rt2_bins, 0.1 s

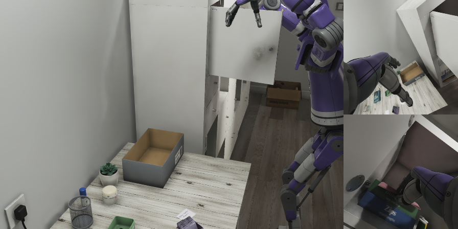R 571 44 456, 86 7 -51, 50 5 86, 10, tips 15 31 124, 21 55 125, 4 58 126, -12 54 121. L 347 395 682, 0 0 -100, -100 0 0, 96, tips 15 12 123, 21 -106 124, 4 -106 125, -13 -107 122. Camera 165 1802 947, 29 -86 -43, -95 -32 -1

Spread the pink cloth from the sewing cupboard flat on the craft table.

0 128 128 129 128 128 128 251 128 129 128 128 127 128 128 127 128 128 127 128 128 128 128 128 128 128 0 128 128 128 128 128 128 128 128 128 128 128 128
